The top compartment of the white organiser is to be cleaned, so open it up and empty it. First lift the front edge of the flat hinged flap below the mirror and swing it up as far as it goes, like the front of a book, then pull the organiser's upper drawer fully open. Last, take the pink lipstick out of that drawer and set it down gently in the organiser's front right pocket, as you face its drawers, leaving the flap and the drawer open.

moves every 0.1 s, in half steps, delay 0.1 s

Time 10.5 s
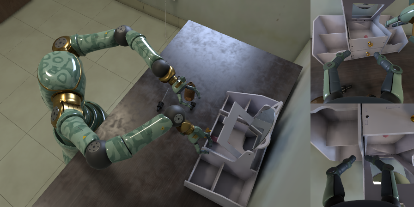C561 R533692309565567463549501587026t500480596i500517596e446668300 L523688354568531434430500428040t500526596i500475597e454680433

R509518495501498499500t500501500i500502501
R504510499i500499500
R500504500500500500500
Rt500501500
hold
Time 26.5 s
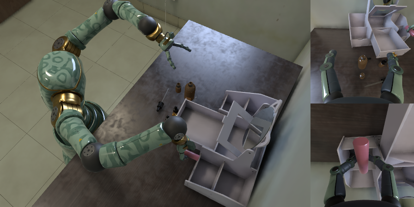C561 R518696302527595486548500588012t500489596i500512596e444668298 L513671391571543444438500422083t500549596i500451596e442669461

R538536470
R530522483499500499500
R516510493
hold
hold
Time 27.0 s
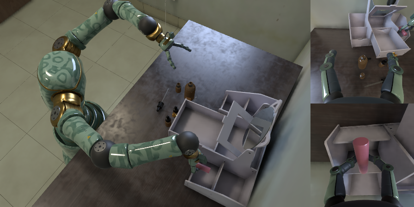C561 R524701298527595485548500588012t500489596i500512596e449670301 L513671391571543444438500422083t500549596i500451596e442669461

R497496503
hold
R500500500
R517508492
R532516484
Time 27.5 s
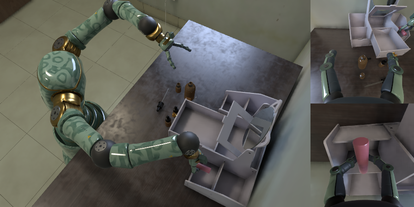C561 R527703297527595485548500588012t500489596i500512596e451671303 L513671391571543444438500422083t500549596i500451596e442669461

R529516487 L497500503
R517510492501498501500
R506508497
R497514500501500501500
R494524500
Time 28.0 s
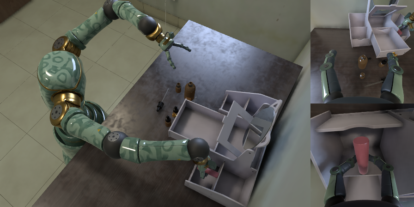C561 R531707295526596486547500588012t500489596i500512596e457674309 L513671391571543444438500422083t500549596i500451596e442669461

R496532501501500504500
R497538503501500504500
R496538504501500504500
R494534503501500504500
R496528501503500503500
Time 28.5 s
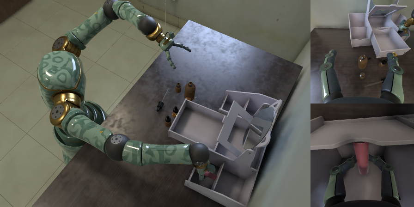C561 R530718295522597488547500588012t500489596i500512596e458678309 L513671391571543444438500422083t500549596i500451596e442669461

R496522501
R494518503
R494512503
R496508501
hold
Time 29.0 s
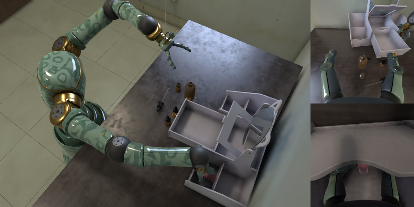C561 R530722295522597488547500588012t500489596i500512596e458680308 L513671391571543444438500422083t500549596i500451596e442669461

hold
hold
hold
hold
R494496505
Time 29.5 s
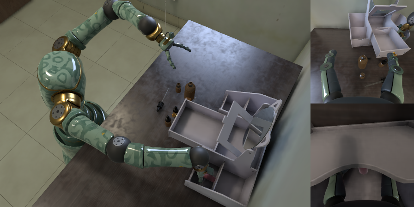C561 R530722295522597488547500588012t500489596i500512596e458681308 L513671391571543444438500422083t500549596i500451596e442669461

hold
hold
hold
Rt500509497i500488496
Rt500499500i500499500
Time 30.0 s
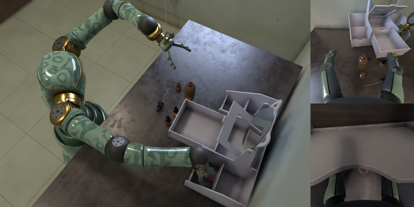C561 R530722295522597488547500588012t500489596i500512596e457680308 L513671391571543444438500422083t500549596i500451596e442669461

Rt500498500i500502500
Rt500496500i500503500
Ri500503500
Rt500498500
Rt500498500i500502500
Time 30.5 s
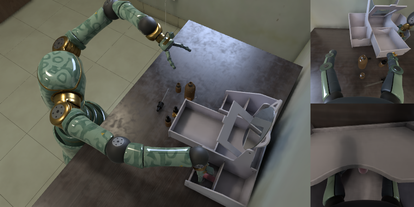C561 R530722295522597488547500588021t500484596i500516597e457680308 L513671391571543444438500422083t500549596i500451596e442669461

Rt500498500i500502500
Rt500498500
hold
R494490503
R490476504
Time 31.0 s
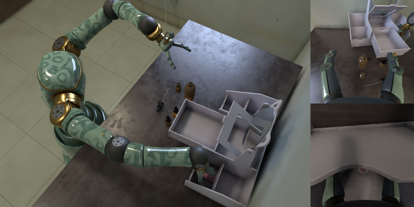C561 R530721295522597488547500588025t500482596i500518597e457680308 L513671391571543444438500422083t500549596i500451596e442669461

R484456507
R478436509
R471422513497496497500
R463416516497494494500e467472474
R450418517496492493500t500488500i500512500
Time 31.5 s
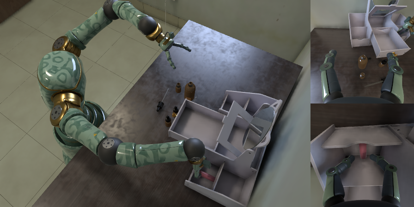C561 R523702298525596488544500590026t500481596i500518597e451672302 L513671391571543444438500422083t500549596i500451596e442669461

R440424518496492493500t500476500i500524500
R434432521497492491500t500473501i500529500
R429440520497492491500t500482500
R432450518496492493500t500490499
R441462517496492493500
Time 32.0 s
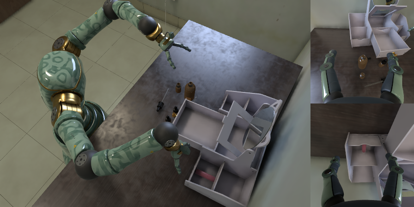C561 R505686303533593487537500593083t500451597i500549597e436669291 L513671391571543444438500422083t500549596i500451596e442669461

R460476513497492494500
R481488507
R494496503
hold
hold
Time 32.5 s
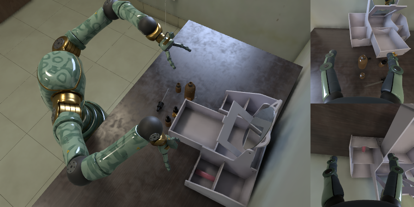C561 R502684304535593487535500594083t500450596i500549597e433670289 L513672391571543444438500422083t500549596i500451596e442669461

hold
hold
R500498500
hold
hold
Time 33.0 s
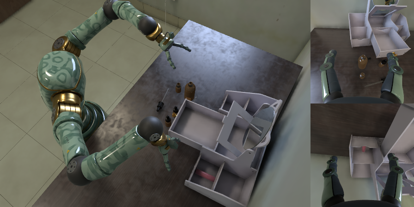C561 R502684304535593487535500594083t500450597i500549597e433670289 L513671391571543444438500422083t500549596i500451596e442669461

hold
hold
hold
hold
hold
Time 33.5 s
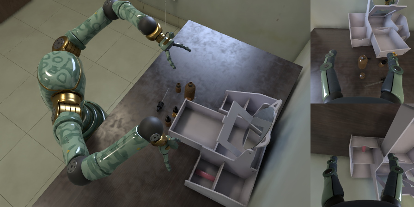C561 R502684304535593487535500594083t500450597i500549597e433670289 L513671391571543444438500422083t500549596i500451596e442669461

hold
hold
hold
hold
hold
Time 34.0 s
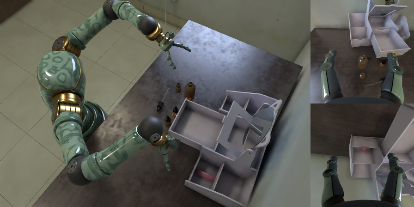C561 R502684304535593487535500594083t500450596i500549597e433670289 L513671391571543444438500422083t500549596i500451596e442669461

hold
hold
hold
hold
hold
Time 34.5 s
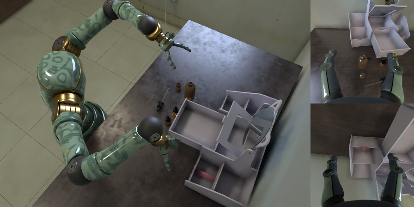C561 R502684304535593487535500594083t500450596i500549597e433670289 L513671391571543444438500422083t500549596i500451596e442669461

done
